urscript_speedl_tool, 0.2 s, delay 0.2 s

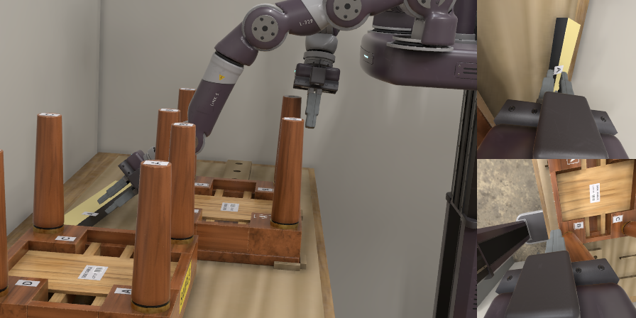R 177 302 1707, -8 95 -30, -100 -7 5, 0. L -244 482 1604, -74 67 1, -67 -73 14, 15. Base. Camera 1391, 1 22 97, 100 -6 0

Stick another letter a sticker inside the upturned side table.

speedl(in_tool([0.000, 0.000, 0.000, 0.00, 0.00, 0.00]), a=5) # right
rq_move(255) # right
speedl(in_tool([-0.007, -0.003, 0.035, 0.00, 0.00, 0.00]), a=5) # left
rq_move(214) # left
set_base([0.000, 0.000, 0.00])
